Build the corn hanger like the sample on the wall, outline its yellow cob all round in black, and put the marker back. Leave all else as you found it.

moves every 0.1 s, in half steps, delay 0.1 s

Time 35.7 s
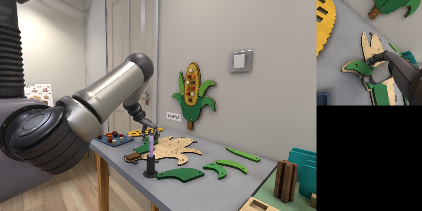C508 R492570439498600499600502507030t513517604i520558605m506560605r492537547e485492372

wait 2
R498500499t501509499i500496499m500496499
R498498499t500501500i500500501m500500501
Rt500499500i500502500m500502500
Rt500498500i500503500m500503500
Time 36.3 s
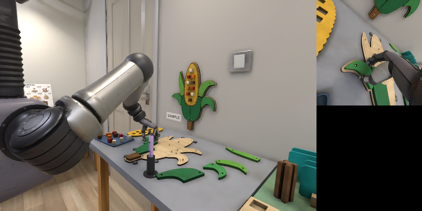C508 R492570439499600499600501507032t513515605i520559605m506560605r492537547e485492372

Rt500497500i500504500m500504500
Rt500494500i500507500m500507500r500499502
Rt500497500i500508500m500507500r500499504
Ri500507500m500506500r500499504
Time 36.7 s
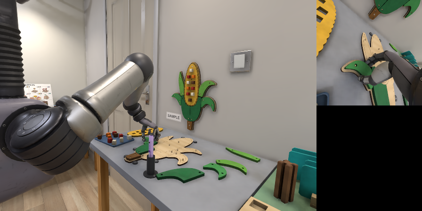C508 R492570439498600499600502507040t513512605i520563605m506564605r492536547e485492372

Rr500499505
R500488500t500499500i500503500m500504500r500499504
R501468498i500501500r500499504e506492490
R520448493500498500500m499502500e516484475
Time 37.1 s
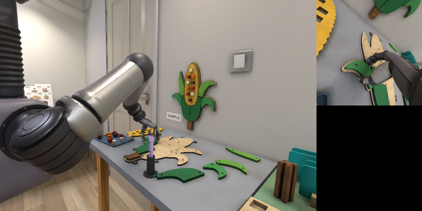C508 R492570439498600499600502507047t513510604i520570605m506570605r492535553e485492372

R548440484500494500500i500499500m500499500e532478456
R582448473500488500500m500498500e545478440
R607464464501482498500m500498500e557486431
R624476460501480498500e565496426
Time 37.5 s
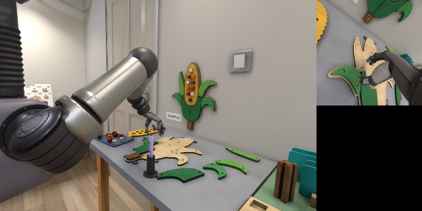C508 R498561437498600499599502510048t513510605i520570605m505571605r492534555e490488366

R629484458501478498500m500499500e566506424
R630486456500476500500e562512423
R630490456500474500500e558518425
R630490456501472498500e555524428
